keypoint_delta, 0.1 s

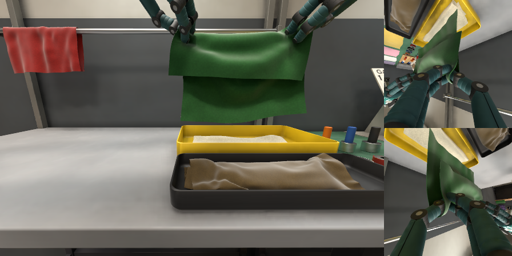R 198 -120 282, -61 59 53, -65 0 -76, 0, tips 0 -4 147, 12 4 147, -12 4 148. L -13 -121 283, 61 60 52, -64 0 77, 0, tips 0 7 146, 12 -1 147, -12 -2 147. Base. Head 0 13. Camera 134, 0 22 98, 100 0 0

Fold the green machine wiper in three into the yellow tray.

R525504499502504498502504498t500522487i500484492m500482490 L525505499500502498500502498t500479489i500516492m500516492 B500500500 E500501
